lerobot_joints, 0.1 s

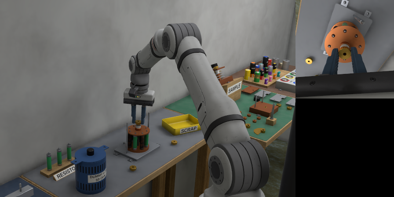R joints 43 53 70 0 57 -149, 553 -460 928, 0 0 -100, 96 28 0, 23. Torso joints 541. Camera -109 852 1603, 40 -84 -37, -90 -44 4
{"j1.pos": 43.0, "j2.pos": 53.1, "j3.pos": 69.8, "j4.pos": 0.0, "j5.pos": 57.0, "j6.pos": -149.3, "grip.pos": 21, "t1.pos": 541.1}

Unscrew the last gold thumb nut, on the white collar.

{"j1.pos": 43.0, "j2.pos": 52.9, "j3.pos": 69.7, "j4.pos": 0.0, "j5.pos": 57.3, "j6.pos": -166.8, "grip.pos": 12, "t1.pos": 541.4}
